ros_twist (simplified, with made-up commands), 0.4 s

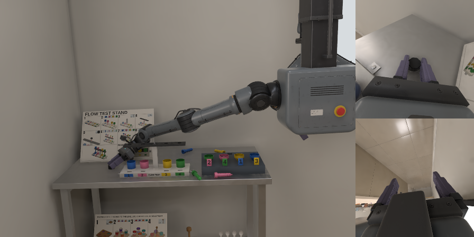R 214 -22 145, -11 -57 -81, 98 -18 0, 94. L 272 964 21, -36 79 -50, 91 42 0, 31. Camera -1440 618 606, 98 -1 -20, -2 -100 -5

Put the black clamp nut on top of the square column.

right_twist: {linear: {x: 0.000, y: 0.000, z: 0.000}, angular: {x: 0.00, y: 0.00, z: 0.00}}
right_gripper: {position: 0.094}
left_twist: {linear: {x: 0.000, y: -0.026, z: 0.107}, angular: {x: 0.00, y: 0.00, z: -0.03}}
left_gripper: {position: 0.000}
